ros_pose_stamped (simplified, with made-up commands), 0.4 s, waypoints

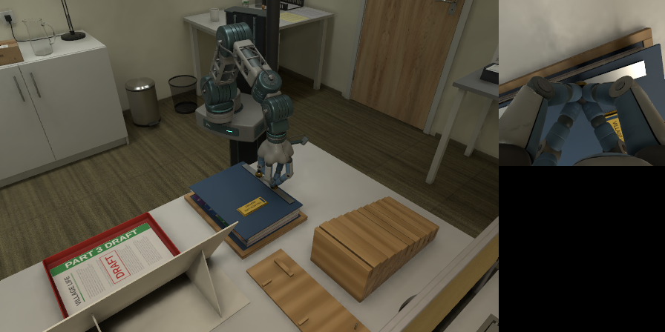R 413 426 854, 0 0 -100, 100 4 0, 7, tips 0 -13 156, 13 0 156, 0 14 156, -13 0 157. Base. Camera 1258 832 1597, -69 -41 -59, -51 86 -1
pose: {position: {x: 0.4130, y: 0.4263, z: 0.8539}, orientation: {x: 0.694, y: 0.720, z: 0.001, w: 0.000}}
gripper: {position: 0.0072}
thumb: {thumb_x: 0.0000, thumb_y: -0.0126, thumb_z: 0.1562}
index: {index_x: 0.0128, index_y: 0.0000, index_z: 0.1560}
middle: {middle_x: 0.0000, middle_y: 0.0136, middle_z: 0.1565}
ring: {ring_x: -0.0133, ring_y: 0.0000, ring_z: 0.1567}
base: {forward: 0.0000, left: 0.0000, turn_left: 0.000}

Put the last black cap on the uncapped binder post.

pose: {position: {x: 0.4142, y: 0.4267, z: 0.8561}, orientation: {x: 0.694, y: 0.720, z: -0.003, w: 0.001}}
gripper: {position: 0.0000}
thumb: {thumb_x: 0.0000, thumb_y: -0.0129, thumb_z: 0.1557}
index: {index_x: 0.0141, index_y: 0.0000, index_z: 0.1560}
middle: {middle_x: 0.0000, middle_y: 0.0146, middle_z: 0.1564}
ring: {ring_x: -0.0122, ring_y: 0.0000, ring_z: 0.1565}
base: {forward: -0.0001, left: 0.0000, turn_left: -0.001}
